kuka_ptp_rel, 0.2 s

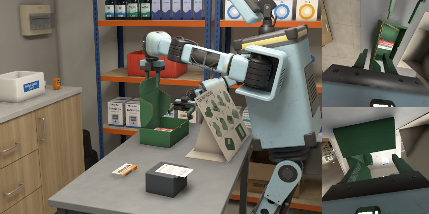R joints 73 41 -87 70 -14 62 -115, 496 -123 101, -7 99 -15, -100 -8 -5, 92. L joints 114 -4 -99 43 105 -91 -43, 583 -1 261, -1 -1 -100, -100 -1 1, 44. Torso joints 494. Base. Camera -324 1773 641, 43 -87 -24, -90 -44 -1

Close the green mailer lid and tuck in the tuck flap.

R: PTP_REL {A1 -2.05, A2 0.08, A3 1.15, A4 0.38, A5 2.78, A6 -1.31, A7 0.30}
L: PTP_REL {A1 -0.05, A2 -0.21, A3 0.01, A4 -0.24, A5 -0.01, A6 -0.03, A7 -0.02}
